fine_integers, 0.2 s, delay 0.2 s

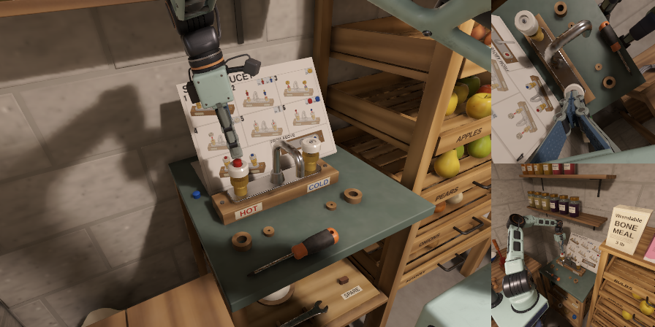R 536 168 167, -6 -16 -99, -94 34 0, 0. Base. Camera 24 357 474, 78 -32 -54, -43 -90 -8
53586,16773,16693,17251,-24484,1453,0,0,0,0

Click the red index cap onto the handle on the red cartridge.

53455,16426,16592,18099,-25791,-207,0,-7,-4,1
